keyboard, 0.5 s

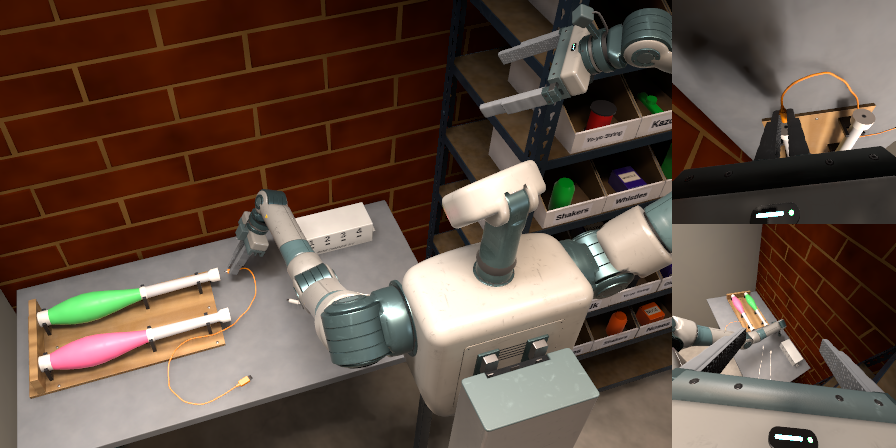R 272 731 1033, -73 56 38, 35 -16 92, 128. L -331 1534 1284, -49 86 -15, 30 0 -96, 11. Base. Camera 1600, -2 73 69, 100 2 0

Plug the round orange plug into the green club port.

L> a14 f2 s3 q1 j1 x11
